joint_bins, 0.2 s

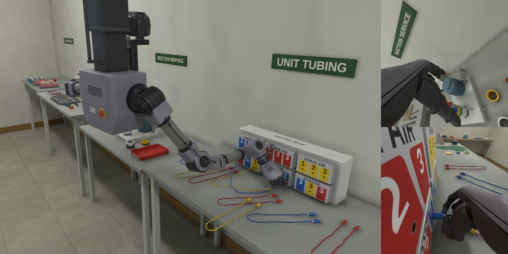R joints 24 22 65 -20 -78 124, 550 -583 27, 49 -15 -86, -45 -89 -10, 0, tips 13 41 106, 22 55 111, 5 45 62, -12 42 56, -28 41 51. L joints -2 81 132 36 -77 46, 464 483 297, 9 34 -94, -98 -12 -14, 96, tips 15 12 123, 26 -105 124, 5 -106 125, -16 -106 122, -40 -102 103. Torso joints 460. Base. Camera -690 -1160 730, 68 66 -31, 70 -71 1

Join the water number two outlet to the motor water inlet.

129 127 127 127 129 128 0 128 128 128 128 128 128 128 128 128 128 128 128 128 128 128 128 128 128 128 128 128 255 128 128 128 128 128 128 128 128 128 128 128 128 128 128 128 128 128 128 128
